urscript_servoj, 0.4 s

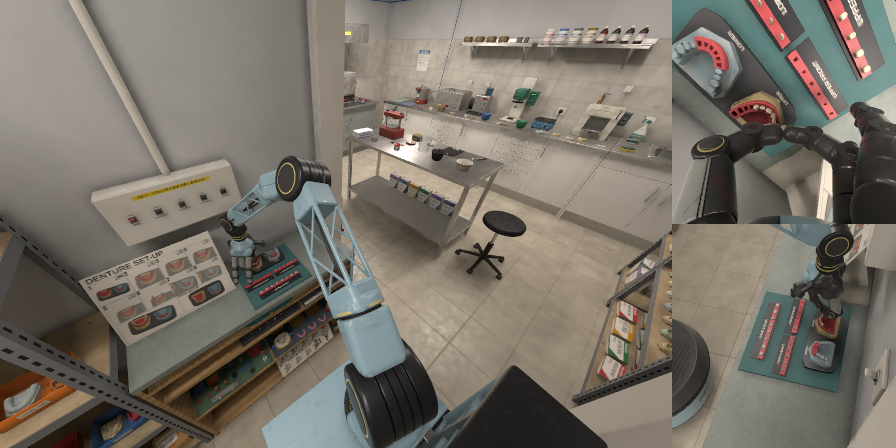R joints 13 58 32 82 144 -50 67, 834 90 74, 0 0 -100, -80 60 0, 0, tips 0 -13 157, 30 95 176, 0 9 159, -30 99 174. Torso joints 633. Camera 11 154 915, 63 -44 -64, -57 -82 0
servoj([0.2253, 1.0196, 0.5556, 1.4364, 2.5122, -0.8684, 1.1690])
rq_move(255)
set_thumb([0.000, -0.013, 0.157])
set_index([0.030, 0.095, 0.176])
set_middle([0.000, 0.009, 0.159])
set_ring([-0.030, 0.099, 0.174])
set_torso([0.633])

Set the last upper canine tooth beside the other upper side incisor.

servoj([0.2267, 1.0529, 0.5728, 1.3788, 2.4940, -0.9012, 1.3424])
set_thumb([0.000, -0.006, 0.154])
set_middle([0.000, -0.001, 0.154])
set_ring([-0.030, 0.095, 0.176])
